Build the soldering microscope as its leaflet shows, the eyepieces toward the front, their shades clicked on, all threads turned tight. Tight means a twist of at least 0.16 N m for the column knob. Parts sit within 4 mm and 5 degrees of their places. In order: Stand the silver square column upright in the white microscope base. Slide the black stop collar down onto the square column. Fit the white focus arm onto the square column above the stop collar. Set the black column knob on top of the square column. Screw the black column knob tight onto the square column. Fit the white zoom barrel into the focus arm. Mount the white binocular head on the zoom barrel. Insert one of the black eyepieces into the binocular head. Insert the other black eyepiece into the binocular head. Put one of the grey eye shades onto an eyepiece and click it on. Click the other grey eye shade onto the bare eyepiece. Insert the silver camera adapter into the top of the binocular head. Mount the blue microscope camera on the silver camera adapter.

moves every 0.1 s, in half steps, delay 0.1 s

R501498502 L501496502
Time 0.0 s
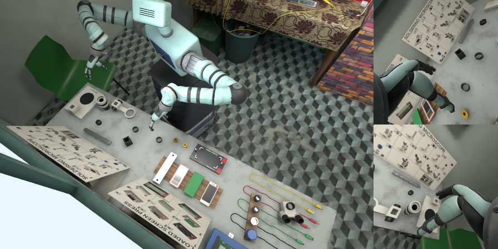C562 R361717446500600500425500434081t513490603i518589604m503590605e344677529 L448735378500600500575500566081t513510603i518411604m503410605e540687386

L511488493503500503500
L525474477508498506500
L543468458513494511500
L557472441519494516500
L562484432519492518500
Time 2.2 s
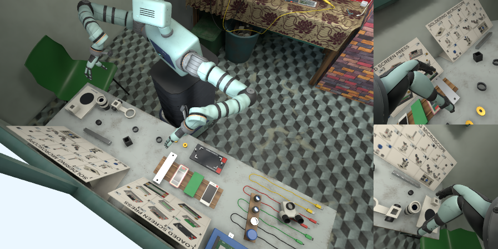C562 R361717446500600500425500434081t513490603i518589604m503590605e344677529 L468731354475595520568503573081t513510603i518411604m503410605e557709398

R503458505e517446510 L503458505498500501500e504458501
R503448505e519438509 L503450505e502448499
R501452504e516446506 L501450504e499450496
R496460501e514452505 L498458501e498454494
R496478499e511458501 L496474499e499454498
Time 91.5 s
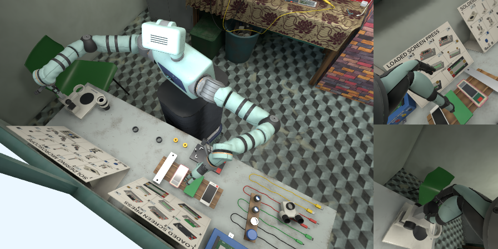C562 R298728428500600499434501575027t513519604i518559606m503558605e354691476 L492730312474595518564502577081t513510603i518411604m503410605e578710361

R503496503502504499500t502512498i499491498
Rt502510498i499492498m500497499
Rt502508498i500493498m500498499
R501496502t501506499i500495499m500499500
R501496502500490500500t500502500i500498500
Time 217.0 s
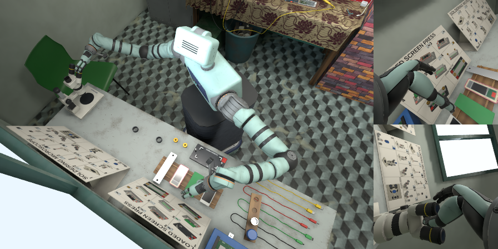C562 R328724460438560449509441420053t512508605i518573606m503574606e416741509 L491730296480595525582502557081t513510603i518411604m503410605e587710320

Rm500498500
hold
R502496501
R505494503
R507492504
R510488508
R516484512
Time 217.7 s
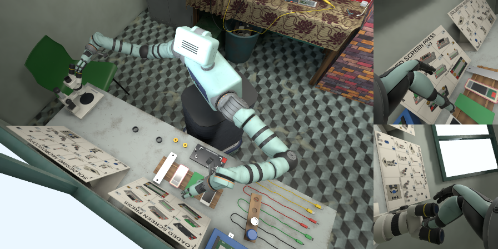C562 R329724461438560449509441420055t512505605i518573606m503573606e416741510 L491730296480595525582502557081t513510603i518411604m503410605e587710320

R519482516
R523482515
R534492510505498497500
R548506500512496491500
R556528479517494485500
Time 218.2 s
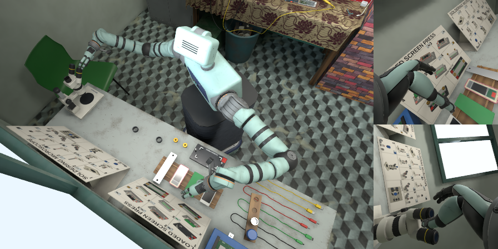C562 R336721464439563451508444418055t512505605i518573606m503573606e419741515 L491730296480595525582502557081t513510603i518411604m503410605e587710320

R560550461518492481500e518514514
R561560449520492480500e514516507
R559560443522492480500
R558558439520492480500
R558556437520492480500
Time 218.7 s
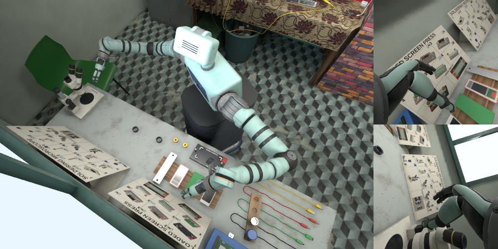C562 R352736451454580461504459409055t512505605i518573606m503573606e424744520 L491730296480595525582502557081t513510603i518411604m503410605e587710320

R557554435520494482500
R558552431518494483500
R560548428516494481500e484506469
R560544428516494481500e481506461
R559540426516494483500e478504456
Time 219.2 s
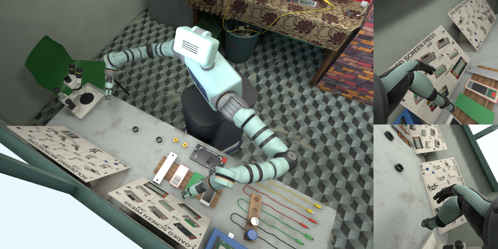C562 R369752432471592475504475403055t512505605i518573606m503573606e423745517 L491730296480595525582502557081t513510603i518411604m503410605e587710320

R559536426516494483500e476502450
R563532425516494483500e477504444
R563528425516496483500e477504438
R563526425514496484500
R561524426512496484500
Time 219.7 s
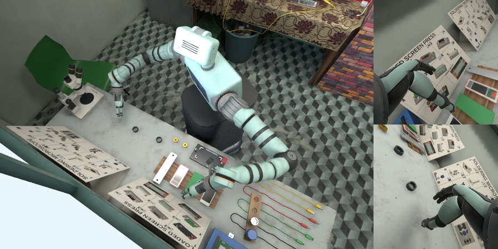C562 R386763411488599490505490401055t512505605i518573606m503573606e416746503 L491730296480595525582502557081t513510603i518411604m503410605e587710320

R557522433511498487500
R551520443508498490500
R542520456506498492500
R531522469505498495500
R520520482501498496500
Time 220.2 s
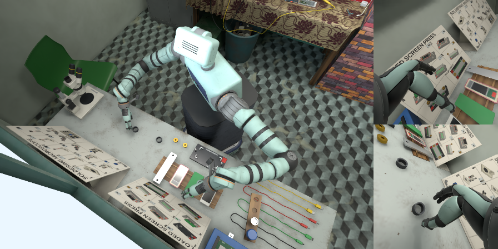C562 R400770395498600499507500400055t512505605i518573606m503573606e413747487 L491730296480595525582502557081t513510603i518411604m503410605e587710320

R509516494
R504510499
R501502502500500500500
hold
hold
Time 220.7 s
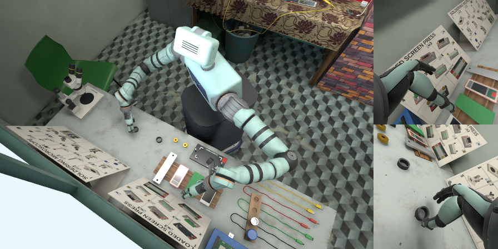C562 R402774393500600500507500400055t512505605i518573606m503573606e414749484 L491730296480595525582502557081t513510603i518411604m503410605e587710320

R501508504
R501518504e512518497
R501524504
R501528504
R501526502
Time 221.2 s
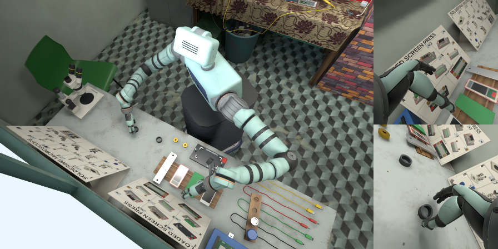C562 R402778393500600500507500400055t512505605i518573606m503573606e416752484 L491730296480595525582502557081t513510603i518411604m503410605e587710320

R501522502
R502516501
R502508501
R501502502
hold
